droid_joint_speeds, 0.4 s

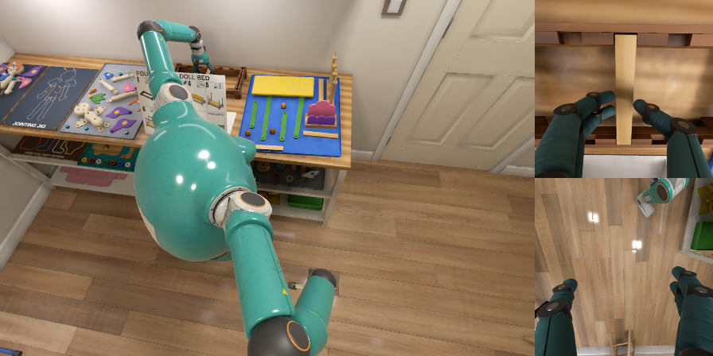R joints 64 134 -112 144 69 -36 -22, 112 -456 64, 1 1 -100, 64 77 1, 126, tips 0 -75 146, 12 74 147, -12 74 147. L joints 66 102 -102 66 -51 55 -79, 296 716 62, 1 0 -100, 73 -69 1, 25, tips 0 22 145, 12 -20 146, -12 -19 147. Torso joints 472. Base. Camera -35 -505 1024, 23 45 -86, 84 -54 -5

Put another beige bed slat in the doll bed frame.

[0.00, 0.00, 0.00, 0.00, 0.00, 0.00, 0.00, 0.00, 0.000, 0.000, 0.000, 0.000, 0.000, 0.000, 0.000, 0.000, 0.000, 0.00, 0.00, 0.00, 0.00, 0.00, 0.00, 0.00, 0.73, 0.000, 0.006, 0.002, 0.000, -0.006, 0.003, 0.000, -0.009, -0.003, 0.000, 0.000, 0.000, 0.000]
